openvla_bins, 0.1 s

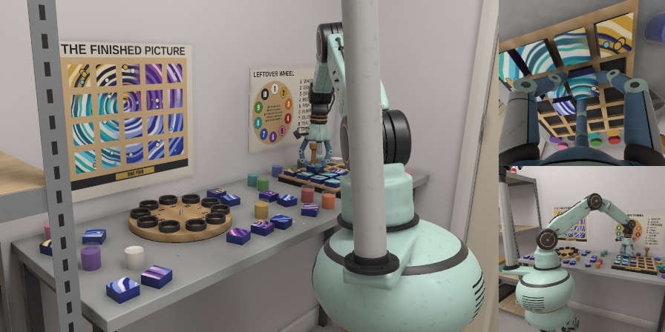R 235 -3 1561, -2 97 24, -1 -24 97, 49, tips 0 -33 146, 29 16 146, -28 15 146. Base. Camera 1297, 2 -97 -25

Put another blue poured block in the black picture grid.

128 128 128 128 128 128 61 128 128 128 128 128 128 127 127 128 128 128 128
